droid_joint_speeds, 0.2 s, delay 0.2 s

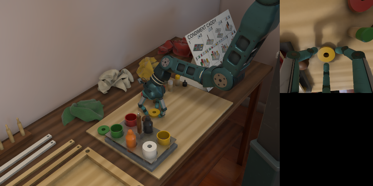R joints -22 11 75 36 -65 114, 423 205 33, 0 0 -100, -19 -98 0, 57, tips 0 -36 152, 32 19 152, -32 18 152. Torso joints 815. Base. Camera -532 614 887, 76 -28 -59, -37 -93 -5

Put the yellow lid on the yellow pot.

[0.00, 0.00, -0.01, 0.00, 0.00, -0.01, 0.70, 0.000, 0.007, 0.007, 0.002, 0.001, 0.009, -0.002, 0.001, 0.009, 0.000, 0.000, 0.000, 0.00]
